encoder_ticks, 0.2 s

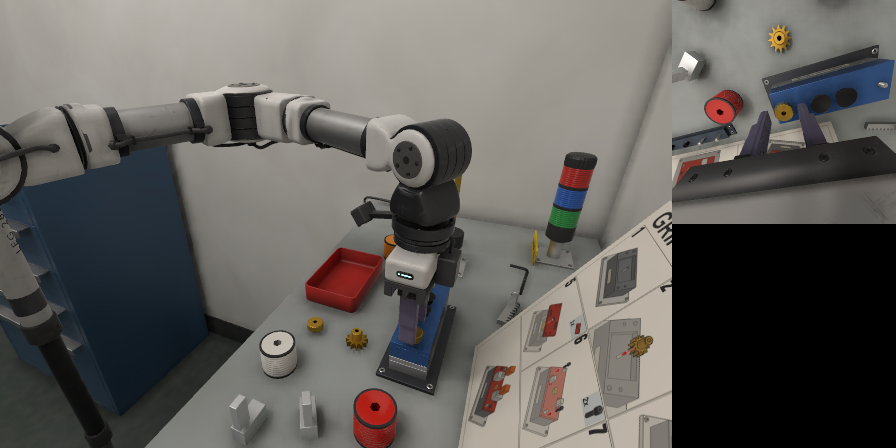R joints -37 91 91 99 89 89 156, 748 -115 87, 0 0 -100, 61 79 0, 37. Torso joints 628. Base. Camera 594 -459 409, 14 89 -44, 99 -17 -2
1628,3086,3081,3174,3057,3059,3818,37,628,0,0,2048

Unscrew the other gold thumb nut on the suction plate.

1629,3078,3092,3174,3067,3049,3817,37,628,0,0,2048
